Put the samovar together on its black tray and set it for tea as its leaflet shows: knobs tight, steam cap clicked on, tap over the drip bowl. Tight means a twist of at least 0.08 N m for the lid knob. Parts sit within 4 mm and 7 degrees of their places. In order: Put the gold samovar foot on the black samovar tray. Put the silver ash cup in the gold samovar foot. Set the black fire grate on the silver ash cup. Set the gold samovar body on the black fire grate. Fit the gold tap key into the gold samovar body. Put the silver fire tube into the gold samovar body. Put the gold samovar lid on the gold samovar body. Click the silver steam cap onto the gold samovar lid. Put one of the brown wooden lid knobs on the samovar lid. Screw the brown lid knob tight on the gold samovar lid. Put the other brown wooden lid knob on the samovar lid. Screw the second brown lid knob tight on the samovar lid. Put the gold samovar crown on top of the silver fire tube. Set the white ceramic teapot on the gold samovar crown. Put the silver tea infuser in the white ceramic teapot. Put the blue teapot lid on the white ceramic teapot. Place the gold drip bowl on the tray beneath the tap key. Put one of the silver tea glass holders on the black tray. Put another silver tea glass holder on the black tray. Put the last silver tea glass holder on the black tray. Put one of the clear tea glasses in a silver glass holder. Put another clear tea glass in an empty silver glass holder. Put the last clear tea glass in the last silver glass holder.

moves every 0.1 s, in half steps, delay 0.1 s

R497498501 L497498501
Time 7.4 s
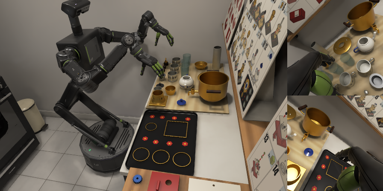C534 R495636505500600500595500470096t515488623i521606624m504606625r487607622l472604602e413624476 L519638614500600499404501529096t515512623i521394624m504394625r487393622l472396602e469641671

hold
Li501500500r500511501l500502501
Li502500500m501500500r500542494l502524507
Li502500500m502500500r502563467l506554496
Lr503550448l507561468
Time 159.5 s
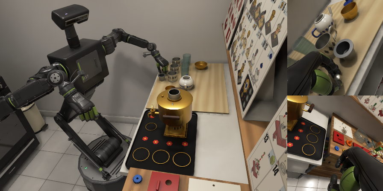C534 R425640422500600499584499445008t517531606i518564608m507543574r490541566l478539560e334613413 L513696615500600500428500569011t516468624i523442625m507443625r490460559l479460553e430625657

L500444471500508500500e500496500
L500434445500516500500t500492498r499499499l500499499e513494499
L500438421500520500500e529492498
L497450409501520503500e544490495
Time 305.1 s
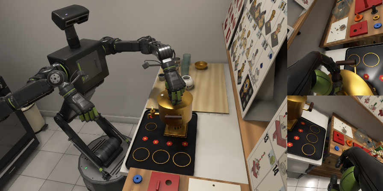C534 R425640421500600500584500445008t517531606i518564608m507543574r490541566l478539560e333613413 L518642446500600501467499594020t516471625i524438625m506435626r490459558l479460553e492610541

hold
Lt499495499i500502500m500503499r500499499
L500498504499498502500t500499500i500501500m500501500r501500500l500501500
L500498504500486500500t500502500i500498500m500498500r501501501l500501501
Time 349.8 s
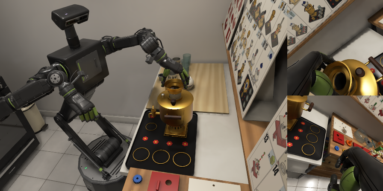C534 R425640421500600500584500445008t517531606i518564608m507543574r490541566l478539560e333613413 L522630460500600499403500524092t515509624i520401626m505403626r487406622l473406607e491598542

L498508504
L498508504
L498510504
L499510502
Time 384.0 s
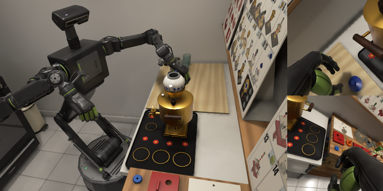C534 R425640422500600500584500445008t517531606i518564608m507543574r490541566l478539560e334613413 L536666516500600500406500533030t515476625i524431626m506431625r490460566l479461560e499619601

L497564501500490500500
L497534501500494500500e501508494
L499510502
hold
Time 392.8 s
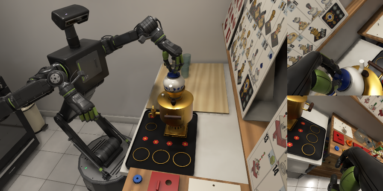C534 R425640422500600500584500445008t517531606i518564608m507543574r490541566l478539560e333613413 L521611462504600496413506549009t515466625i525443626m506442625r490457556l478458551e491590549

hold
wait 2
Lt503490497i497508497
Lt501497499i499503499m500501499
Lt500501500i500499500m500499500
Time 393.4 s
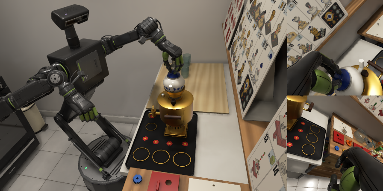C534 R425640421500600500584500445008t517531606i518564608m507543574r490541566l478539560e333613413 L521611462504600496413505549010t515467625i525442626m506442625r490457556l478458551e491590549

Lt500503500i501497500m500497500
Lt500505500i500495500m500495500
Lt501507500i499490499m500491500r500502504l501502502
Lt500504500i499493499m500494500r500501504l500501503
Lt500501499i499497499m500498500r500502507l501502506
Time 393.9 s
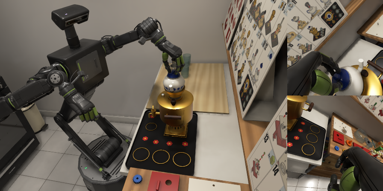C534 R425640421500600500584500445008t517531606i518564608m507543574r490541566l478539560e333613413 L521611462504600496413505549025t515474625i524433625m506434625r490458559l478460553e491590549

Lt500499500r500500504
Lr500500504l500500502
Li500501500r500500502l500500502
Lm501500500r500500502
hold
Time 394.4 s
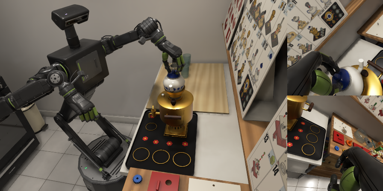C534 R425640421500600500584500445008t517531606i518564608m507543574r490541566l478539560e333613413 L521611462504600496413505549024t515473625i524434625m506434625r490459565l478461558e491590549

Lr500501501l501500501
Lr500501501l501500501
L500498504
hold
L500498504
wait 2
L498488504
L498478504
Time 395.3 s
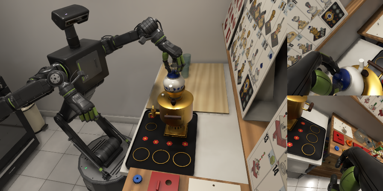C534 R425640421500600500584500445008t517531606i518564608m507543574r490541566l478539560e333613413 L521611462504600496413505549024t515473625i524434625m507434625r490460566l479461559e491590549

L498472504
L500476504
L500484504
hold
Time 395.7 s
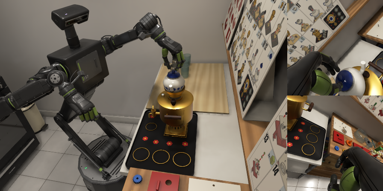C534 R425640421500600500584500445008t517531606i518564608m507543574r490541566l478539560e333613413 L521606462504600496413505549024t515473625i524434625m507434625r490460566l479461559e490588548

hold
hold
Lt500502500i500496500m500499500
Lt500516502i500480500m500489501r500500506l500500502
Lt500539498i499458495m499468499r499493527l500500517
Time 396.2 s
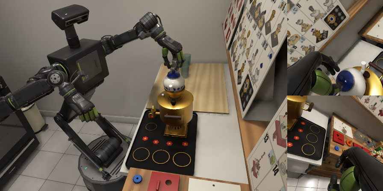C534 R425640421500600500584500445008t517531606i518564608m507543574r490541566l478539560e333613413 L521606462504600496413505549033t515477625i524428625m507431625r490460567l479461560e490588548

Lt500554486i498452488m498453492r497455548l497481540
Lt499544483i497461484m498452484r496419534l492439538
Lt498526484i498476487r495421509l490419509
Lt501510491i499488492m499485491r502458493l492439487
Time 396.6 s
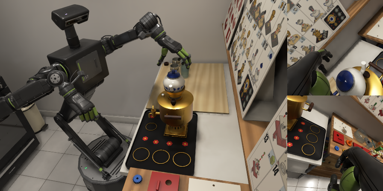C534 R425640421500600500584500445008t517531606i518564608m507543574r490541566l478539560e333613413 L521606462504600496413505549096t514529613i522378613m505381615r485400616l473422606e490588548

Lt501505495m499493495r502483492l499474483
Lr503493496l501491490
L497498501502494501500t500493507i500512510m500511509r501507507l503502502
L497496497504484502500t500488510m500511510l502507507
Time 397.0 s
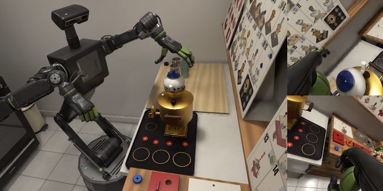C534 R425640421500600500584500445008t517531606i518564608m507543574r490541566l478539560e333613413 L521606462504600496412505547096t515535608i521373610m504373610r488372607l470378587e490587547

L497498492503476503500i500507505m500510508r500507506
L496500494503472503500t500497502i500504503r500504503l501503503
L497508497503476503500t500502498i500502501r500502501l500501501
L499514502503484503500t500502498
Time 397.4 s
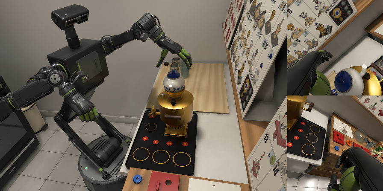C534 R425640421500600500584500445008t517531606i518564608m507543574r490541566l478539560e333613413 L520607460501600499405501531096t515526615i521382617m504382618r488382615l472385594e485586540

L500514504502490501500t500499500
L500506504t500496502
L498500504500500500500t500498501i500502501m500501501
Lt500500501i499500500
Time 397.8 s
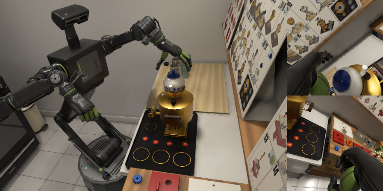C534 R425640421500600500584500445008t517531606i518564608m507543574r490541566l478539560e334613413 L520609461501600500404501527096t515524616i521384618m504383619r488382615l472385594e485587539

Lt502499501i500499500
L499510502t501499501i500499500
L498534504497502501500t500499501m500499500
L500556504t499500500e521526518
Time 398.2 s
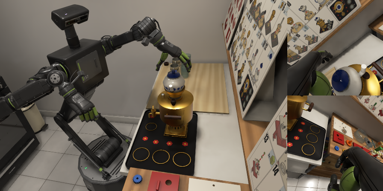C534 R425640421500600500584500445008t517531606i518564608m507543574r490541566l478539560e333613413 L520612460500600500404500527096t516523617i521383618m504383619r488382615l472385594e487589540

L500568504
L498562504500502500500
L497548501
L499528502
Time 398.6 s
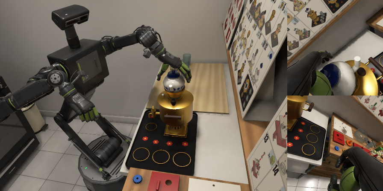C534 R425640421500600500584500445008t517531606i518564608m507543574r490541566l478539560e334613413 L520626460500600499404500528096t515523617i521383618m504382619r488382615l472385594e490595543

hold
hold
L500498504
Lt500495503i500507504m500507504r500504503l500504504
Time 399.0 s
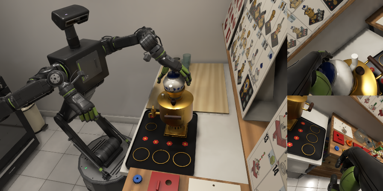C534 R425640421500600500584500445008t517531606i518564608m507543574r490541566l478539560e333613413 L520627460500600500404500528096t515523617i521383618m504382619r488382615l472385594e491596543

hold
Li500507503m500507503r500505503l500504504
Li500506503m500506503r500505503l500504503
Lm500505502r500505503l500507505
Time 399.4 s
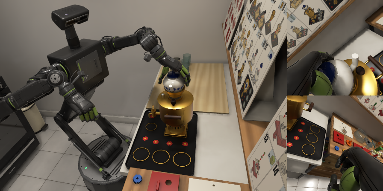C534 R425640421500600500584500445008t517531606i518564608m507543574r490541566l478539560e334613413 L520627460500600500404500528096t515518620i521392622m504391624r488388619l472391599e491596543

Lt500497502m500505502r500505503l500507505
Lt500495503i500504502m500505501r500505502
Lm500505500r500505501
Lt500493503i500499500m500504500r500505500
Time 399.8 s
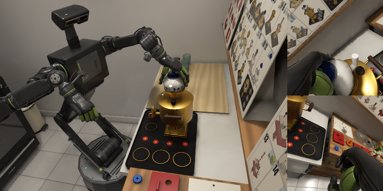C534 R425640421500600500584500445008t517531606i518564608m507543574r490541566l478539560e334613413 L521627460500600499404500528096t515515622i521394624m504397626r488395622l472398604e491596543

Lt500498501m500504500r500505500
Lt500493502i500503501m500501500r500505500l501503502
Lt500479505i500512504m500505501
Lt500465505i499519505m500510501
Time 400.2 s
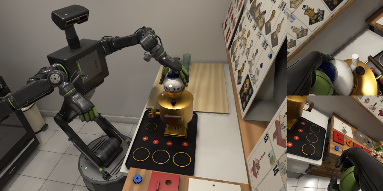C534 R425640421500600500584500445008t517531606i518564608m507543574r490541566l478539560e334613413 L520627460500600499404500528096t515512623i521394624m504399625r488400622l472401605e491596543

Lt501461504i499521505m500511501
Lm500511500r500506501
Lm500512500
Lt500462503i499521504
hold
L498500504
L498498504
L498492504
L499490502500498500500
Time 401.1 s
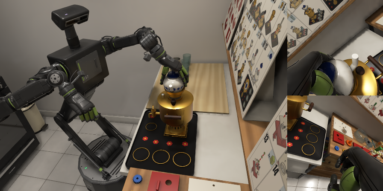C534 R425640421500600500584500445008t517531606i518564608m507543574r490541566l478539560e334613413 L520627460500600500404500529096t516510624i521397625m504399626r487401622l473403606e491596543

L501490498498494499500
L501492498498492499500
L500498500
L499500502t498463503i499519504m501512500
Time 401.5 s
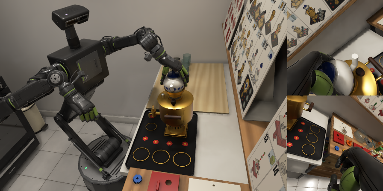C534 R425640421500600500584500445008t517531606i518564608m507543574r490541566l478539560e333613413 L521627460500600499403500525096t516510624i521397625m503399626r487401622l473403606e490596542

L498500504
L498500504
L500500504
hold
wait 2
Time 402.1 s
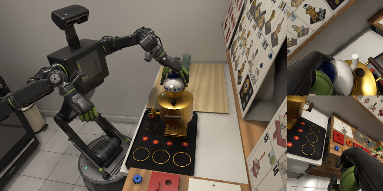C534 R425640421500600500584500445008t517531606i518564608m507543574r490541566l478539560e334613413 L521627459500600499403500525096t515510624i521396625m504399626r488401622l473403606e490596542

Lt498473504i500515504m501509501r501504500
Lt499491502i500505501m500503500r500501500l500499500
Lt500501500i500499500m500499500r500499500
Lt500502499i500497499m500497500r500497500l500497499
Lt500504499i500495498m500495500r500497500l500496498
Lt500509496i499491495m500490497r500488497l501493496
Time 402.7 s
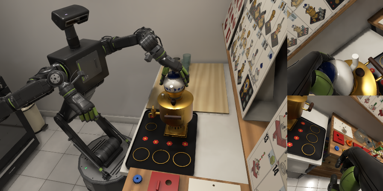C534 R425640421500600500584500445008t517531606i518564608m507543574r490541566l478539560e334613413 L521627460500600499403500525096t515514622i521392623m504396626r488399622l473401605e490596542

Lt500506497i499492495m500492497
Lt500502498i500492494l499492495
Li500498498m500499499l499496497
Lt500499500i500502500l499496497
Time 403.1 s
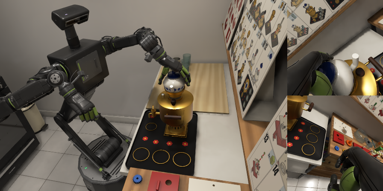C534 R425640421500600500584500445008t517531606i518564608m507543574r490541566l478539560e334613413 L521627460500600499403500525096t515518620i521386619m504388623r487388619l472392600e490596542

hold
hold
hold
hold
L498478504
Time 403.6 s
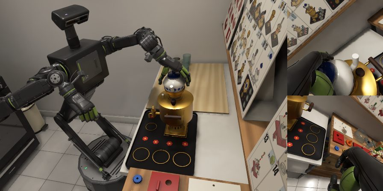C534 R425640421500600500584500445008t517531606i518564608m507543574r490541566l478539560e334613413 L521627460500600499403500525096t515518620i521388621m504388623r487388619l472390598e490596542

L498454504
L498430504
L498418504
L498426504e472458483
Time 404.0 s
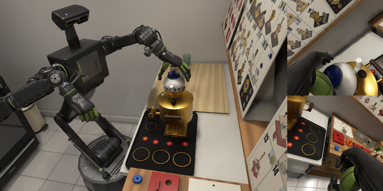C534 R425640421500600500584500445008t517531606i518564608m507543574r490541566l478539560e333613413 L520617460500600499403500525096t515518620i521388621m504388623r487388619l472390598e486590539

L498446504
L500470504
hold
hold
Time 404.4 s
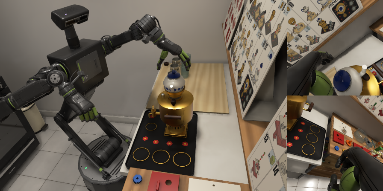C534 R425640421500600500584500445008t517531606i518564608m507543574r490541566l478539560e334613413 L520607460500600499403500525096t515518620i521388621m504388623r487388619l472390598e483586538

hold
hold
L498496504t500499501i501501501r500501500
Lt500498502i502503502m501502501r500522502l500509505
Lt500496503i502505503m502504502r501555490l503538509
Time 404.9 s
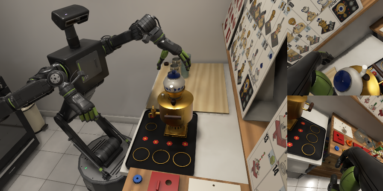C534 R425640421500600500584500445008t517531606i518564608m507543574r490541566l478539560e334613413 L520607460500600499403500525096t515518620i521388621m504388623r488389619l472390598e483585538

Lt500495502i502505502m502505502r502567459l506565488
Li501504502r502544450l507558460
Lm501502501r501516465l502530457
Ll502505473
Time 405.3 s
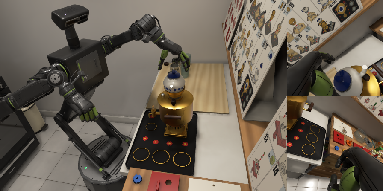C534 R425640421500600500584500445008t517531606i518564608m507543574r490541566l478539560e334613413 L520607460500600499403500525096t515513623i523394624m506393625r489459576l477461577e483585538

Lr501500496l500499493
Lr501500498l501500498
Lr500500498l501500498
Lr500500496
L499494508t500491502i500505501m500505500
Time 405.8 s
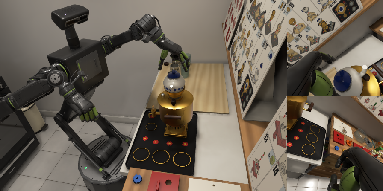C534 R425640421500600500584500445008t517531606i518564608m507543574r490541566l478539560e334613413 L520607460500600499403500525096t515512623i523395624m506394625r490460569l479461561e483585538

L499478522497500501500
L502466545493500501500i500506500m500505500
L502478575491500500500i500504500m500505500
L503498602490500502500t500495501i500502501m500503501
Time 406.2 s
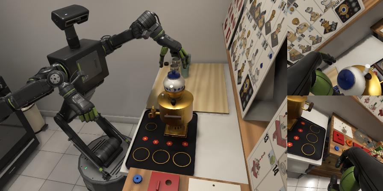C534 R425640421500600500584500445008t517531606i518564608m507543574r490541566l478539560e334613413 L520603465500600496403501525089t516504625i523402625m506399625r490460566l479461560e488584548

L503514611489500504500t499500500i501500500m500501500
L501520610489500504500m500501500e538524616
L500522607491500505500
L500522607491500505500
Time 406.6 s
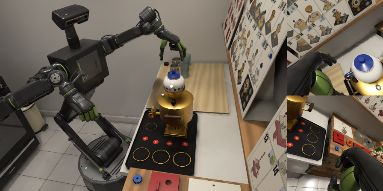C534 R425640422500600500584500445008t517531606i518564608m507543574r490541566l478539560e333613413 L521606488498599488403501525086t515503625i524403625m506402625r490460566l479461560e498590574

L500522607491500505500
L502524608489500504500
L502524608489500504500
L502524608491500505500e476532612
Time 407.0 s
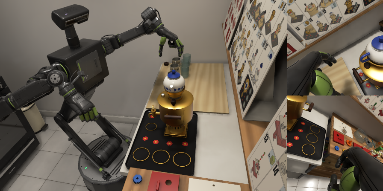C534 R425640421500600500584500445008t517531606i518564608m507543574r490541566l478539560e333613413 L522611510496598480403501524087t515504625i524402625m506402625r490460566l479461560e498599598

L501520606492502503500
L501524606490502502500
L500532603489500504500
L501544597489500504500
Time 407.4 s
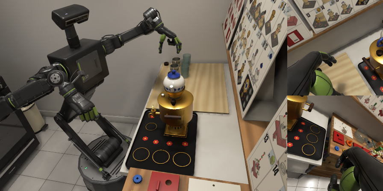C534 R425640422500600500584500445008t517531606i518564608m507543574r490541566l478539560e333613413 L522617533494596473403501525087t515504625i524402625m506402625r490460566l479461560e489607622

L500564579489500504500
L498582558489500504500
L498594534490500502500
L500602515490500502500
